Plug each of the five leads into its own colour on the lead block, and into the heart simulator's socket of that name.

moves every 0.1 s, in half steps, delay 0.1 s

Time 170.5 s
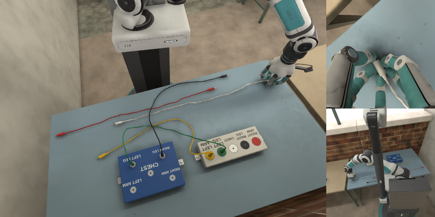C562 R625671375504600501403504474025t500474647i512497647m509512647r488517647l486495647e545547396

R498492501
hold
hold
hold
R496494498499500498500
R496486498t500506497i491502494m494493495r505493495l509503495
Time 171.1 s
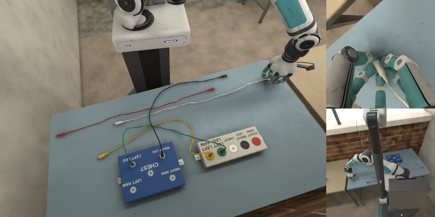C562 R626669375504600501403504474025t500475647i512497647m509512646r488517647l486495647e544546396

R495476497498500497500t500515493i480506486m487484487r512483488l520507487
R492468493498500494500t500522487i470509475m482476477r518476479l530510476
R481452479497502492500t500521487i470509474m482476477r518477480l532509474
R467438462494502492500i470509475m484477479r516480483l531507475
R453438443493502495500t500519488i471509476r514482484
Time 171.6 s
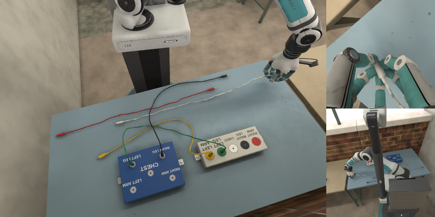C562 R624661373508600499404508475013t500480644i509497644m506508643r492510642l488498645e540538396

R443446431495502497500t500514491r511485487l532504475
R438456421493502498500
R437464420493502501500
R434472420492502503500m485480480r511486488l532503476
R432478416494504505500
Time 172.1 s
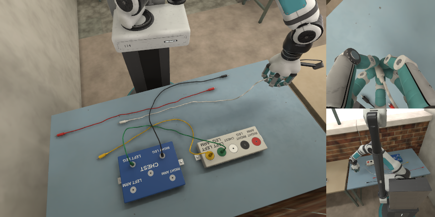C562 R609647354512599493404510476007t500483643i509497644m505506642r494508641l488498645e527524391

R432484416495504507500t500514492r513483484l532502476
R433488415493502508500
R433492415495502509500
R433496415496504511500i471511475
R433500415496504511500
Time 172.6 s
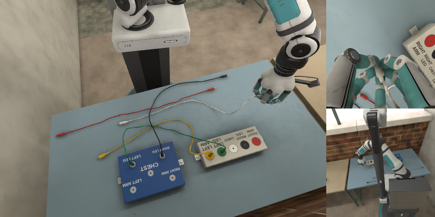C562 R591643331506599488403503478007t500482643i509496644m505506642r494507641l488497645e519521383

R433504415496502514500
R433508415498504517500
R433512415501504517500
R433518415502504519500i471512475l533502475
R437526420502504522500
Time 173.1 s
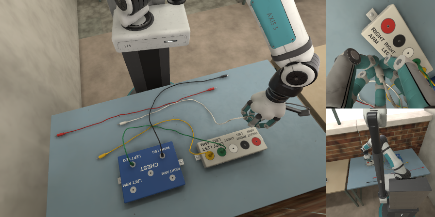C562 R573644307492599487402490481007t500482643i509496644m505506642r494507641l488497645e516525372

R447534430506502523500
R457538445507502522500
R473536465506502518500
R488530484506502513500
R496518498i472513475l533501475
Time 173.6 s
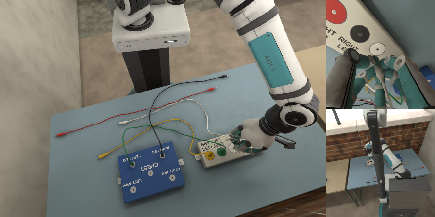C562 R560653290473596493405472482007t500482643i509497644m505506642r494507641l488497645e519540360

R497506502500500503500
hold
hold
hold
hold
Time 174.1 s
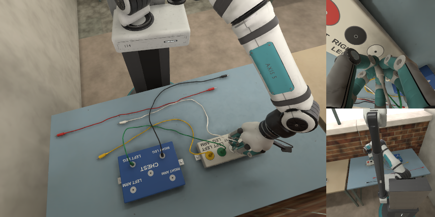C562 R560655290470595494406469482007t500482643i509497644m505506642r494507641l488497645e520543359

hold
hold
R500506500496500511500t500513492i472514475l533501474
R500514500493500521500
R501518502495500517500
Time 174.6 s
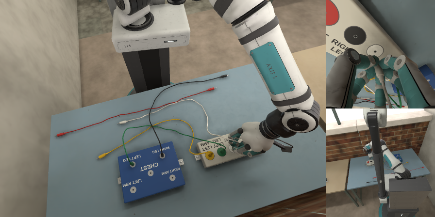C562 R560655290469595494407468483007t500482643i509497644m505506642r494507641l488497645e521545359

R498516501
R498516501
R498516501
R498514501
R497512502
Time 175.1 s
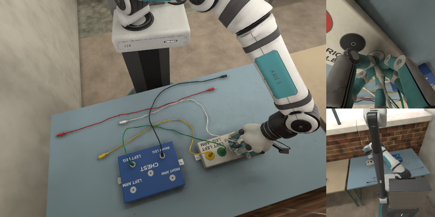C562 R560659290460591491410459484007t500482643i509497644m505506642r494507641l488497645e524550358

R497510502i472515474l534500474
R498506501
hold
hold
hold
